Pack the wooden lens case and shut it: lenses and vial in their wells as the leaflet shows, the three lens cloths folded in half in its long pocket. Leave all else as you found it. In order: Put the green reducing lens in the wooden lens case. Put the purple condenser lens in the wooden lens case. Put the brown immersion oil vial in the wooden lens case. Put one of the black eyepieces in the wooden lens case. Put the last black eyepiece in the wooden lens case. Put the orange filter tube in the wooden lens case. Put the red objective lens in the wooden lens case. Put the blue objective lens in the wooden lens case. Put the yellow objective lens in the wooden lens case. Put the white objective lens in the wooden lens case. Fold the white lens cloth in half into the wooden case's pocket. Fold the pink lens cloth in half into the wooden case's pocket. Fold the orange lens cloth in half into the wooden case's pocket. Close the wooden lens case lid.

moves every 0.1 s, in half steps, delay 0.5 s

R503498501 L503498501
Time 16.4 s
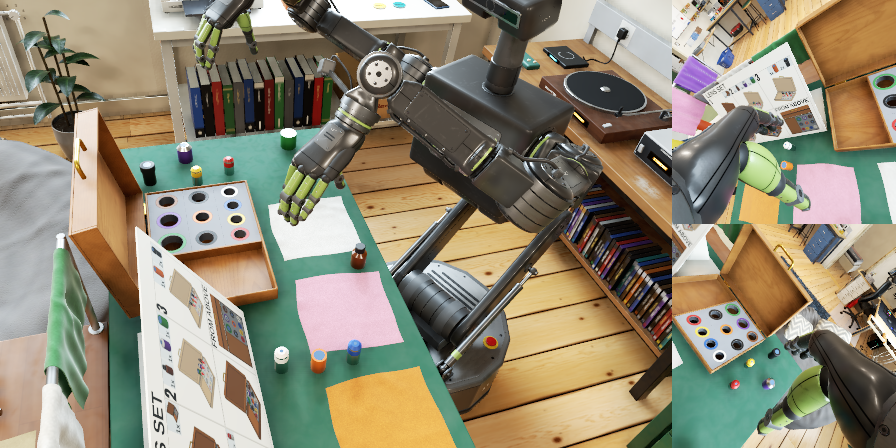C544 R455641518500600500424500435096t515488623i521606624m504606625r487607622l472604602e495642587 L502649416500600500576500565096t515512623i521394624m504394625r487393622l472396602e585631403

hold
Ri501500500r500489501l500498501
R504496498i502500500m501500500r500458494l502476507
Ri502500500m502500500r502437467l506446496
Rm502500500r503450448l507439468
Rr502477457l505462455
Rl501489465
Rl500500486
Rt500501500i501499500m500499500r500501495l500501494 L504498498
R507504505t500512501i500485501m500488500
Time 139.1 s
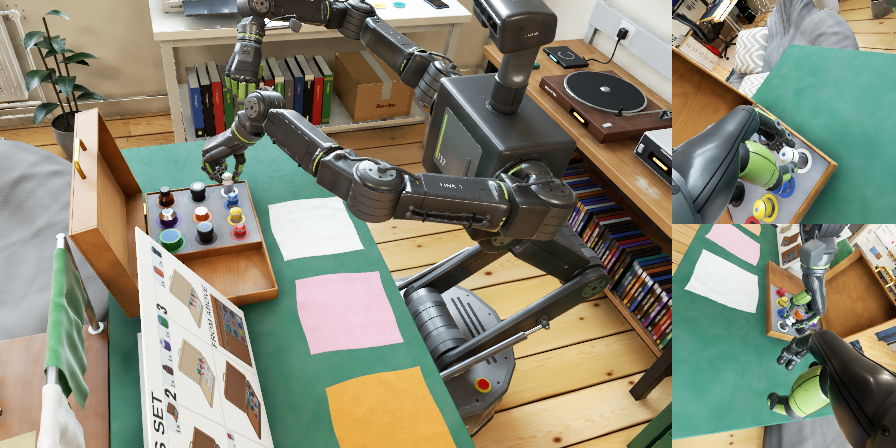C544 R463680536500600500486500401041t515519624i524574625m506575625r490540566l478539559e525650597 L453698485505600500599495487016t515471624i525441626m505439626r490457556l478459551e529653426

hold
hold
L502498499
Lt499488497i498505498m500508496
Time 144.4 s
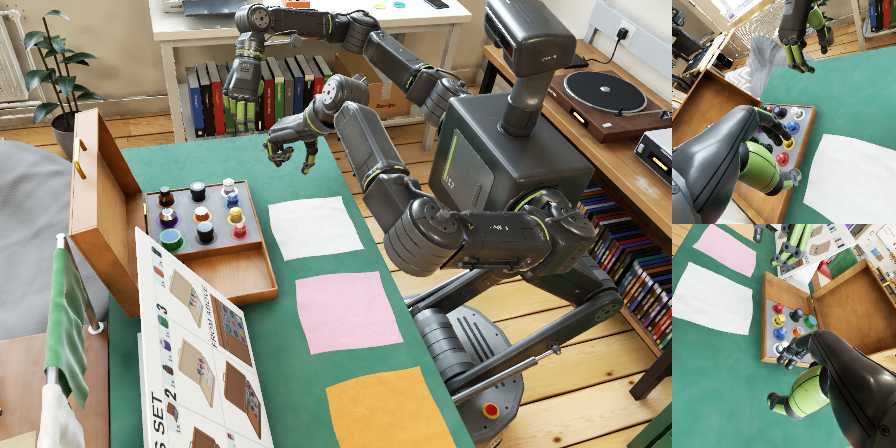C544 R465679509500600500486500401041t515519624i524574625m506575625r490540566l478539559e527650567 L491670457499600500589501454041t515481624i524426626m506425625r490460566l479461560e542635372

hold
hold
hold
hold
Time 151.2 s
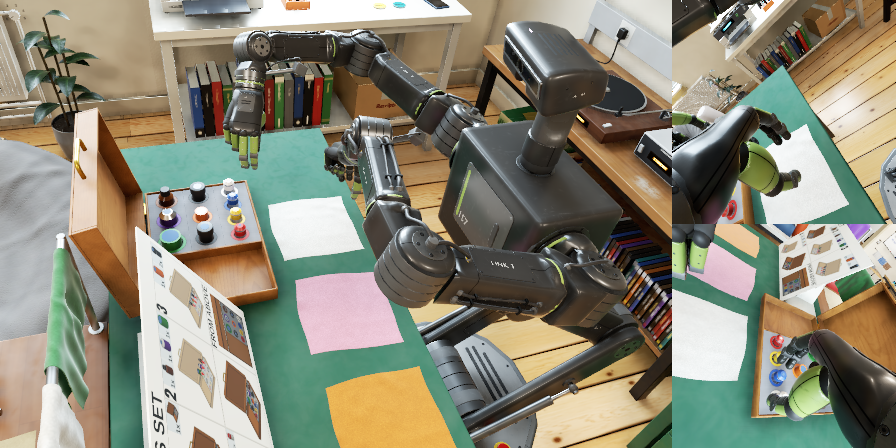C544 R471682483500600500495500400044t515517624i524576625m506576625r490540566l478539559e527650549 L521686469500600500529500404044t515483624i524424626m506423625r490460566l479461560e537639371

R538544456500476500500e485502485 L501538502
R525556470498484501500 L503538501
R513564486 L502538499e493540499
R507562496 L503532501e493546499
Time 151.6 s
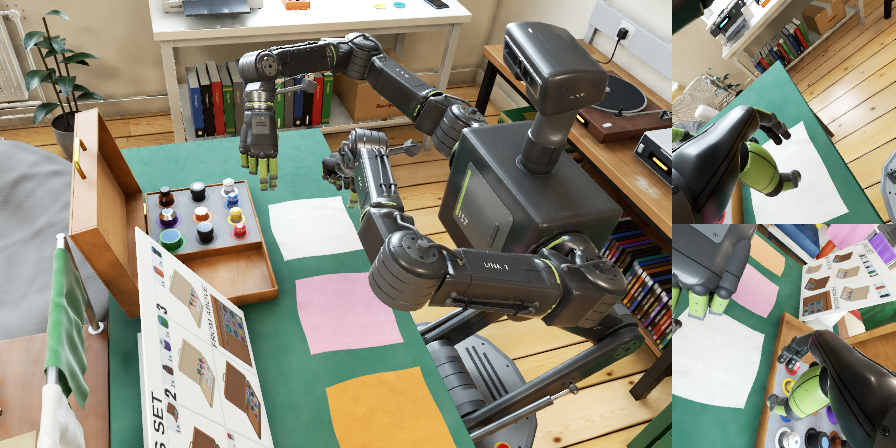C544 R480686471500600500515500401045t515517624i524577625m506577625r490540566l478539559e524651546 L520695471501600500529500404044t515483624i524423626m506423625r490460566l479461560e535644373

R504550498500500500500 L503526501e495538503
R502534499 L502518499e496530502
R502520499 L502510499e497526504
R502510499 L504504498e498518501
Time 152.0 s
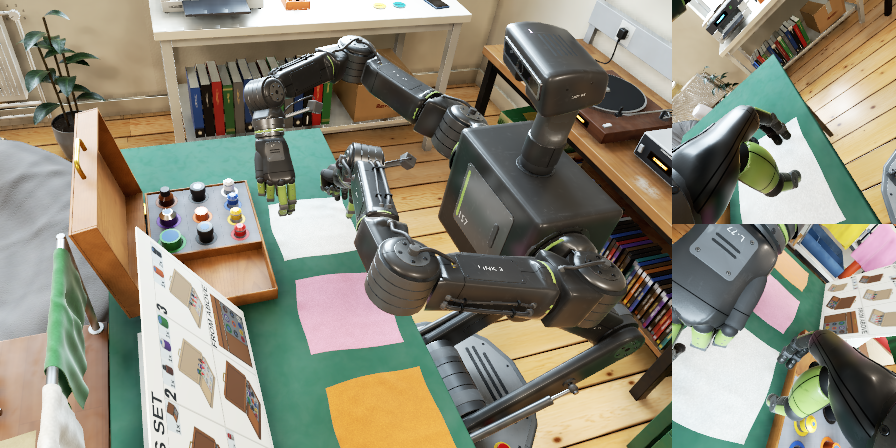C544 R486697464499600500529500404045t515517624i524577625m506577625r490540566l478539559e522654544 L520703472500600500529500404044t515483624i524423626m506423625r490460566l479461560e534650373

hold
hold
hold
R504504500 L502504499
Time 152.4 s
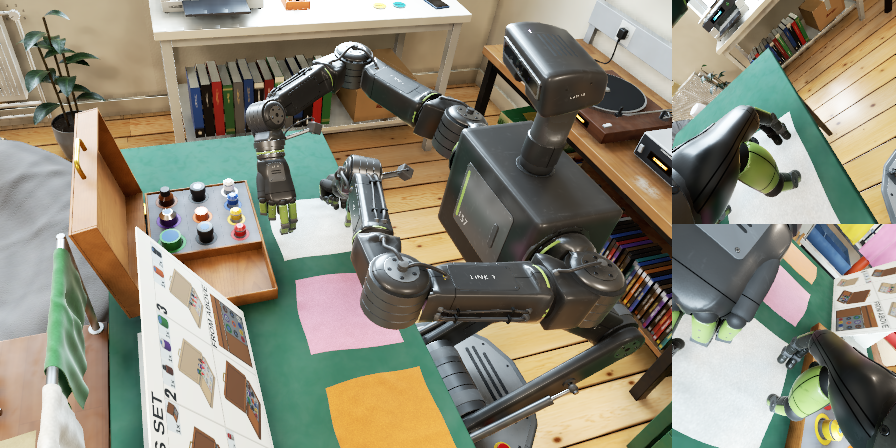C544 R487707464500600499529500404045t515517624i524577625m506577625r490540566l478539559e522656544 L520709472501600500529500404044t515483624i524423626m506423625r490460566l479461560e533657373

R504510498 L502508499
R502510499 L502510499
R502508499 L501508497
R502506499 L502506499
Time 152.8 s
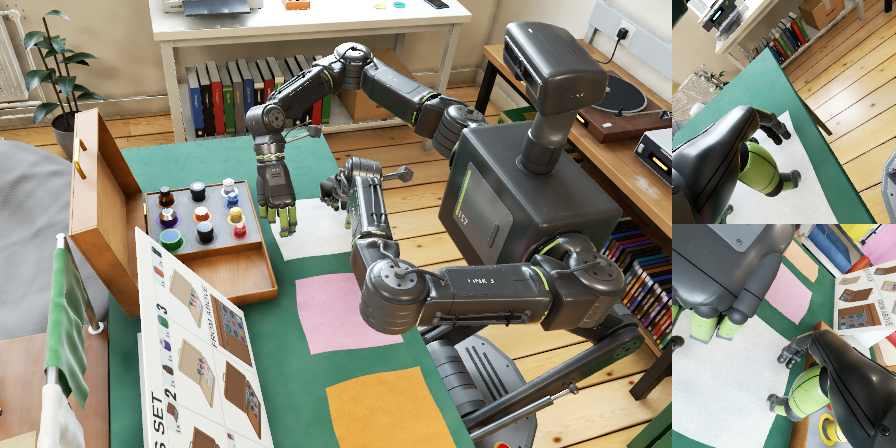C544 R487708464500600499529500404045t515517624i524577625m506577625r490540566l478539559e522656544 L520709472500600500529500404044t515483624i524423626m506423625r490460566l479461560e533658373

L502502499
R502500499
hold
hold
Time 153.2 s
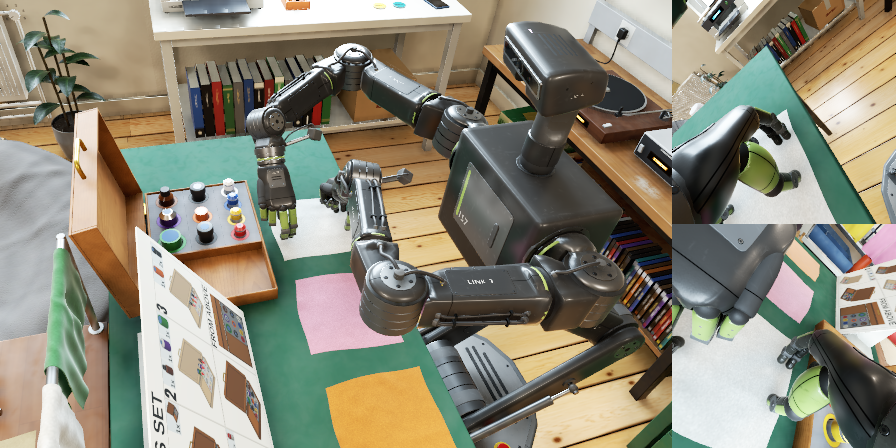C544 R487710464500600499529500404045t515517624i524577625m506577625r490540566l478539559e522657544 L520711472500600500529500404044t515483624i524423626m506423625r490460566l479461560e533659373

Rt500499500
hold
L502500499i500499500
hold
Lm500499500
hold
Li501499500
L502502499
R502502499t499499501
R502504499 L502504499i500498500
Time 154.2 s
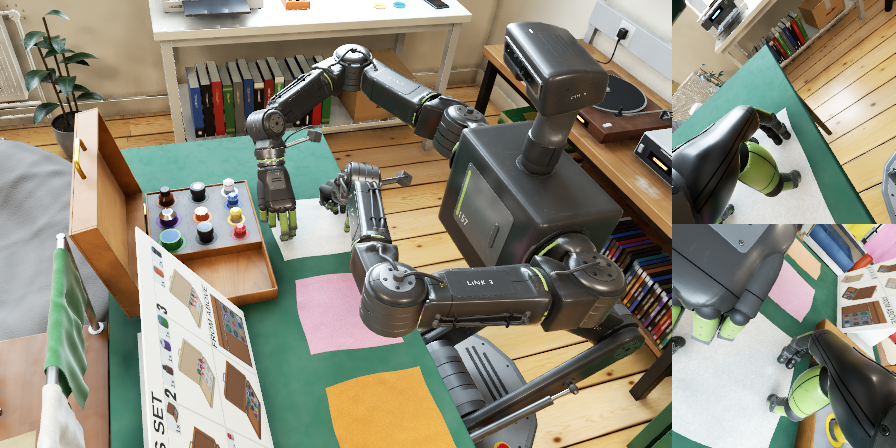C544 R487711463499600500529500404045t515517624i524577625m506577625r490540566l478539559e522657544 L520712472500600500529500404044t515483624i524424625m506424625r490460566l479461560e533659373

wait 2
Rt500506500i500495500m500496500 Lt500495500i500504500m500504500
R502502499
Ri500495500m500496500 Li500504500m500505500
Rt500507499i500495500m500496500 Lt500495500i500505500m500505500
Ri500495500m500496500 Lm500505500
Rt500502499i500495500m500496500 L503504496t500495500i500505500m500505500
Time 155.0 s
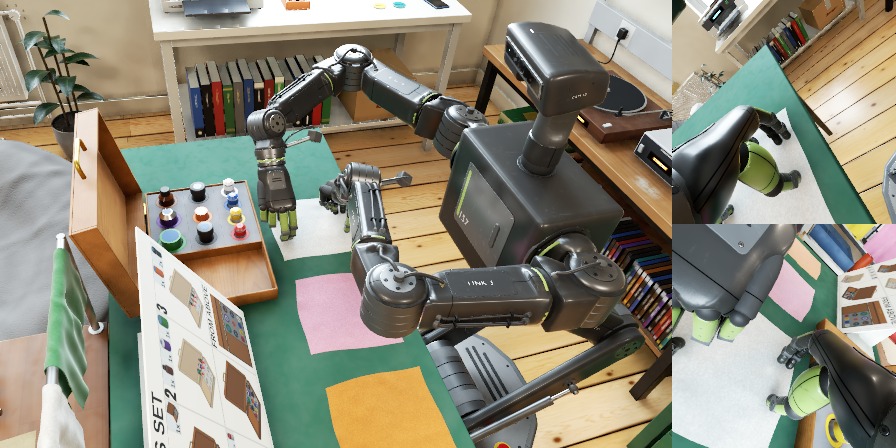C544 R487711463499600500529500404044t515517625i524576625m506576625r490540566l478539559e522657544 L520712472500600500529500404044t515483624i524424625m506424625r490460566l479461560e533660373

R504502498i500495500m500496500 Lt500495500i500501500m500505500
Ri500495500m500496500 Lt500494500m500505500
Rt500501500i500495500m500496500 Lm500505500
Ri500495500m500496500 Lt500493499m500505500
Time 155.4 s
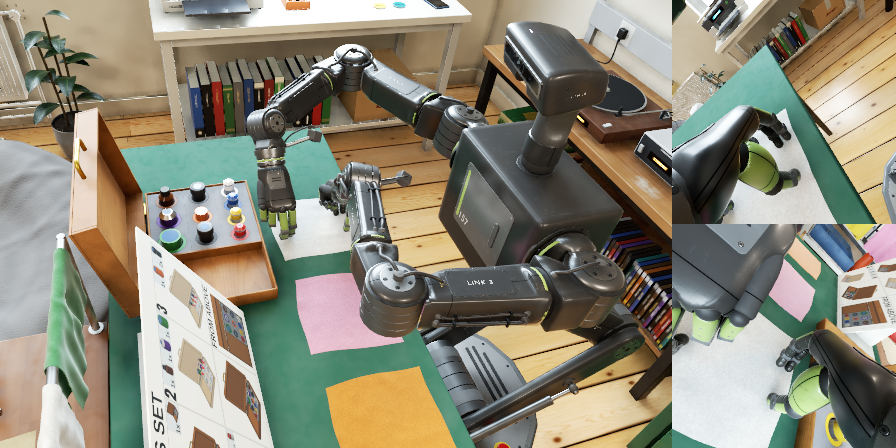C544 R487711464499600500529500404035t515519625i524568625m506570625r490540566l478539559e522657544 L520712472500600500529500404037t515480625i524426626m506430625r490460566l479461560e533659373

Ri500494500m500496500 Lt500493499m500505500
Ri500494500m500496500 Li500501499m500505500
Ri500492499m500496500 Lt500496500i500501500m500505500
Ri499498499m500496500 Lt500497500m500505500
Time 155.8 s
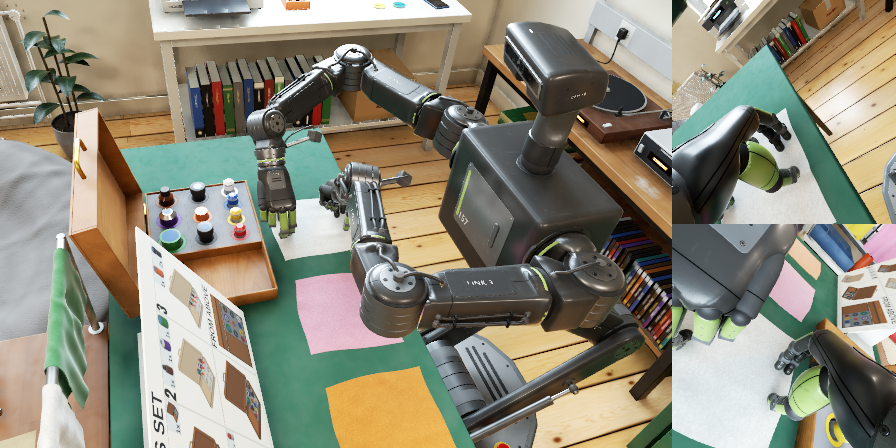C544 R487711463499600500529500404031t515518624i524564626m506565625r490540566l478539559e522657544 L520712472500600500529500404031t515477625i524424626m506437625r490460566l479461560e533659373

Ri499499499m500495500 Lt500496500i500499500m500501500
Rm500495500 Lt500495500
Rm500495500 Lt500495500i500499500
R500502500m500495500 Lt500495500
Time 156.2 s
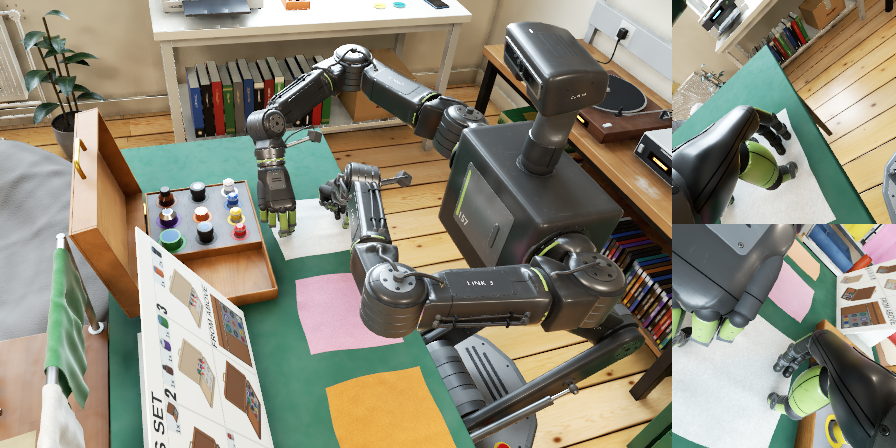C544 R487711463500600499529499404026t515519624i524560627m506560625r490540566l478539559e522657544 L520712472500600501529500404023t515471624i524425625m506442625r490460566l479461560e533660373

Rm500495500 L502504499t500494500
Rm500495500 Lt500496500
Rt501503500m500497500 Lt501494498i500503500m500503499r500500499l500500499
Rt501508499i500496499m500498499 Lt501489496i499506499m500506498r500500497l501500498
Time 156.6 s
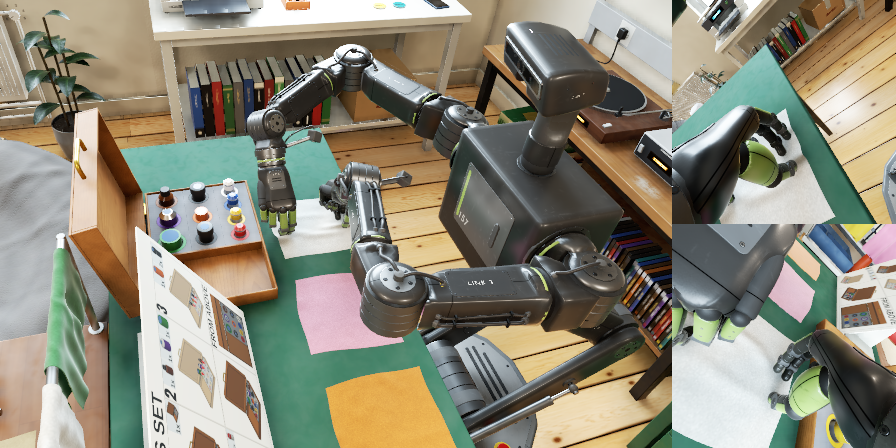C544 R487711463500600499529499404022t514520624i524560626m506554625r490540566l478539559e522658544 L520712472500600500529500404020t515468625i524424625m506442626r490460566l479461560e533659373

Rt501513498i499494498m499496497r500500498l501500498 Lt502487496i499506499m500506498l501500497
Rt501512498i499494498m499495497r500500497 Lt501490497r500500497
Rr500500497l501501497 Lr500500497l501500497
Rt500507499i500498500r500500497 Lr500500497
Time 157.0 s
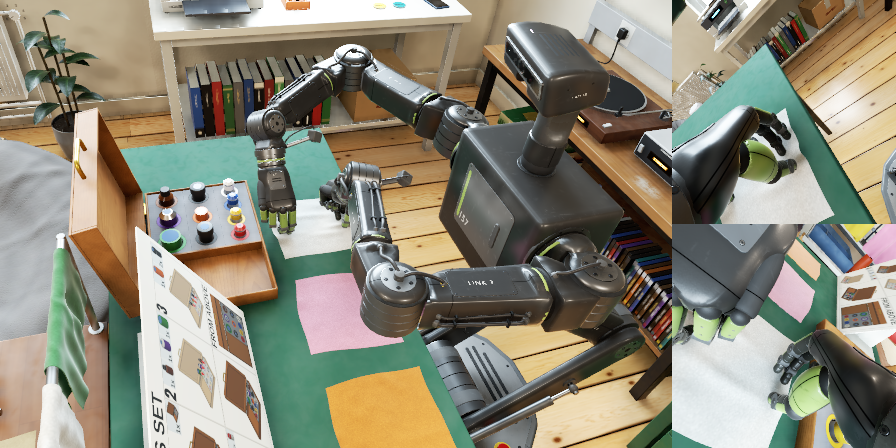C544 R487711463500600499529499404019t515520624i524559626m506550626r490540566l478539559e522658544 L520712472500600500529500404018t514467625i524424625m506443625r490460566l479461560e533659373

Rt500505499i500498500m500499500r500500497l501500498 Li500503500r500500497l500500498
Rt500505499i500498500m500498500r500500497l500500498 Lm500502499r500500497l500500498
Ri500498500r500500497l500500498 L503502496498498501500l500500498
Rt500504499i500498500m500498500r500501497l500500498 Lr500499497l500499498
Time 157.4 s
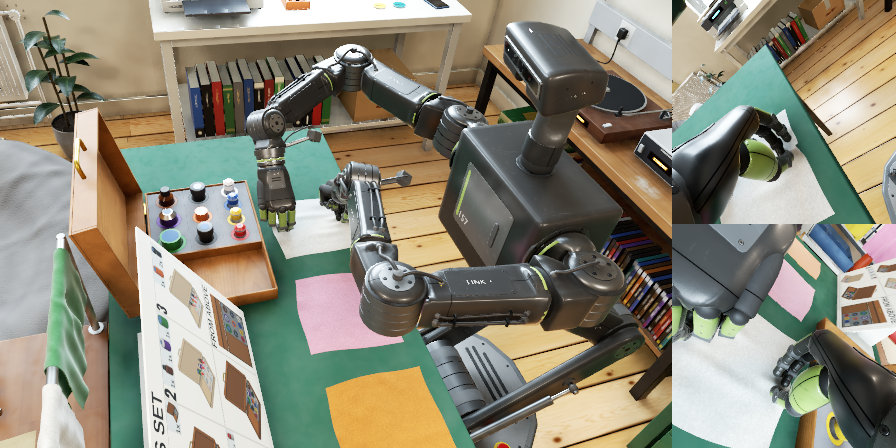C544 R487711464499600499529500404003t516531623i523553624m505545623r490540563l479540557e522658545 L520712472500600500529500404003t516456622i523428625m506447624r490460562l479461556e533660373

Rt500504499i500498500m500498500l500501498
Rt500504500i500498500r500501498l500501498 Ll500499499
Ri500498499 Lr499499499l500499499
Rt500507498i499497499m500498498r500501499l500501499 Lt500495498i500505499m499503498
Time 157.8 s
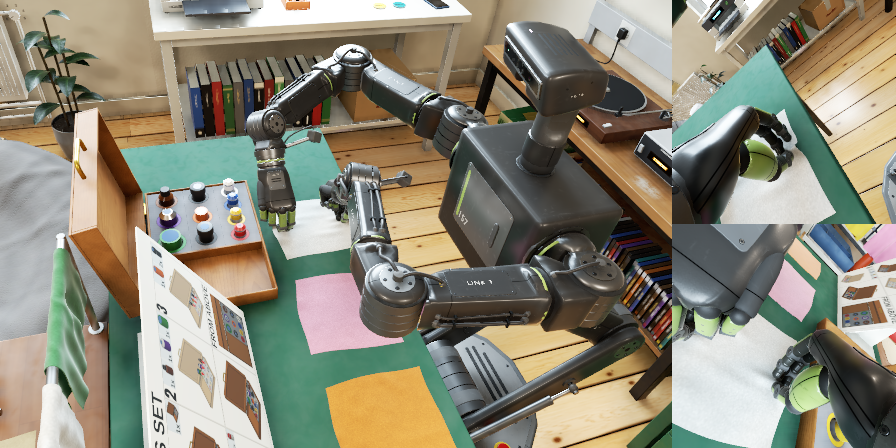C544 R487711464500600500529500404000t516534623i523551624m505544623r490540560l479540554e522658544 L520712472500600501529500404003t516456622i524428625m506447624r491460559l479461554e533659373

Rt501517494i498492498m499493496r499502500 Lt501486494i499510498m499508496r499499500l500499500
Rt503526488i497488495m498489492 Lt503477488i498515496m499512493r500499500
Rr499501500 Lm499512494l500499500
Rt503523489i497488494m499492494r500501499 Lt501485492i499509498r500499499
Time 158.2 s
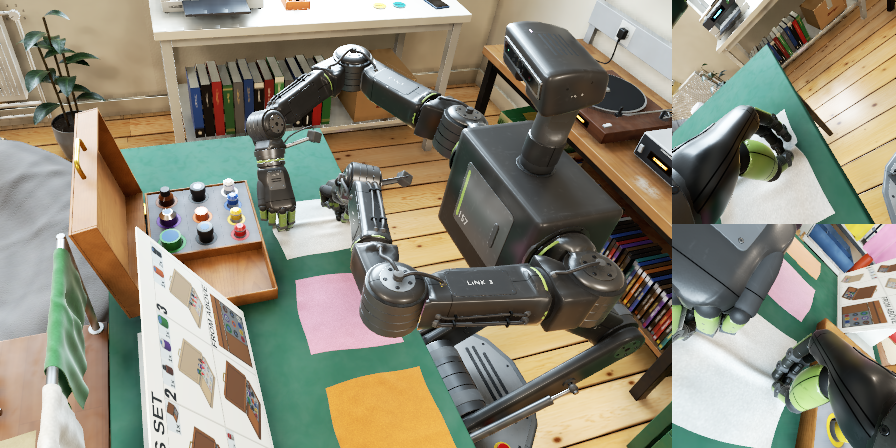C544 R487711464500600499529500404000t516535623i523549624m506543624r490541557l478541552e522658544 L520712472500600500530500405003t516456622i524428625m506448624r490459557l479460552e533659373

hold
Ri497487494 Lm499505498l500500499
Lt500489494i499509498m499506498
Rt503522489i497486493
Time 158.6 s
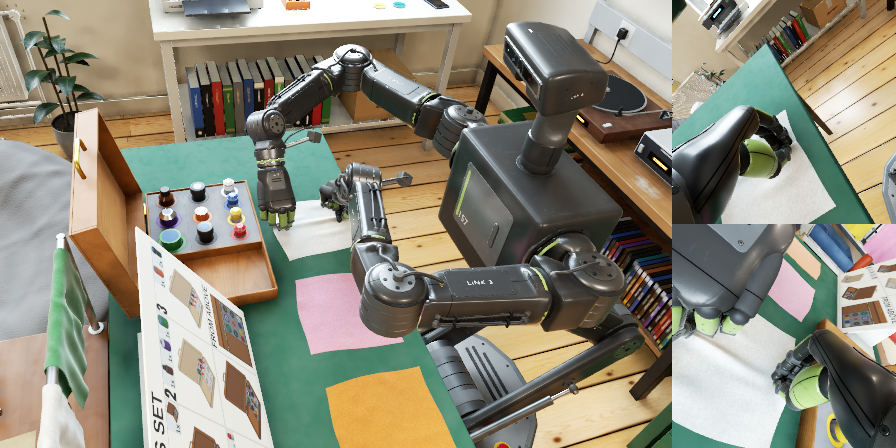C544 R487711463500600499529500404000t516540622i522547624m505540621r490542557l478542551e522658544 L520712472500600500530500405000t519446618i523435623m507453621r490458557l478459552e533659373

Lt500488493i499510497
Ri496487494 Lt500487493m499506497
hold
R502498499 L502498499500500500500
Rt503522490m499493496
